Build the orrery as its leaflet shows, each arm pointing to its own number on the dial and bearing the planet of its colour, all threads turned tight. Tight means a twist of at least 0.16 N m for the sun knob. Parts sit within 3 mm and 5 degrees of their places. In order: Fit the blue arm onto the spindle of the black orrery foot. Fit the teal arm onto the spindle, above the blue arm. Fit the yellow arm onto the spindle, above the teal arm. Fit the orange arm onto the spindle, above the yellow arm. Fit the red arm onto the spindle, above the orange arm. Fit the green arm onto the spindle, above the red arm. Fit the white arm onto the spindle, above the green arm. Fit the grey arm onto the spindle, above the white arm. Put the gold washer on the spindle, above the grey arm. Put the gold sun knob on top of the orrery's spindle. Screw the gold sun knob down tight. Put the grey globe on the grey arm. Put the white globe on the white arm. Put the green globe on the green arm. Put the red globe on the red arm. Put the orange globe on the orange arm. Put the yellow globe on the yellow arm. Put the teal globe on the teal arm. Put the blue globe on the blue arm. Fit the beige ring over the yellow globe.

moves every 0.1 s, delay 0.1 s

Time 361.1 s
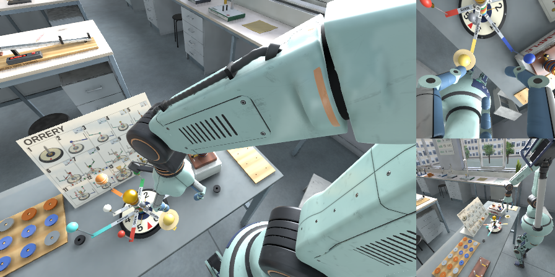C551 R481612295500600499568501573079t500452647i541524647m459524647e546503263

R530478546501522499500
R527480542501520499500
R522485533501516498500
R515489523501510498500
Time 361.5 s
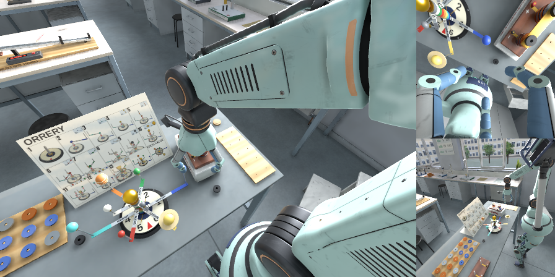C551 R495602316499600499589501546079t500452647i541524647m459524647e546503256

R507495511501505499500
hold
hold
hold
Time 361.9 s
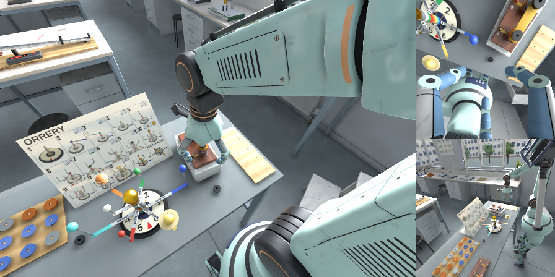C551 R496601319500600499591500542079t500452647i541524647m459524647e545503256

R500499501
hold
R500500500
hold
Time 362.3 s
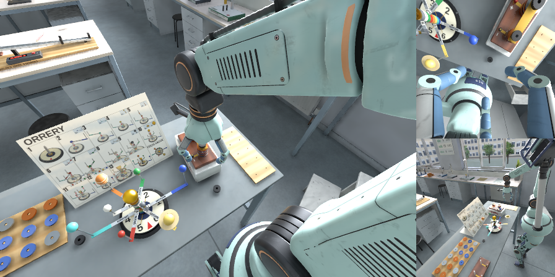C551 R496601319500600500591500542079t500452647i541524647m459524647e545503256

hold
hold
hold
hold
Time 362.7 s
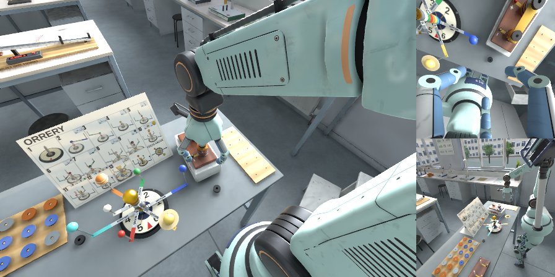C551 R496601319500600500591500542079t500452647i541524647m459524647e545503256

hold
hold
hold
hold
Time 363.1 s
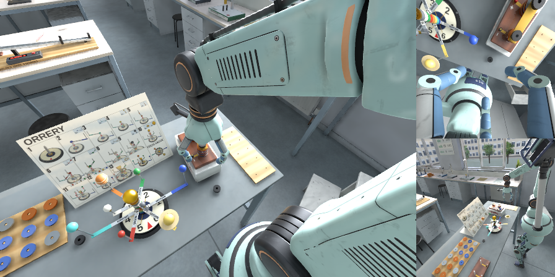C551 R496601319500600500591500542079t500452647i541524647m459524647e545503256

done
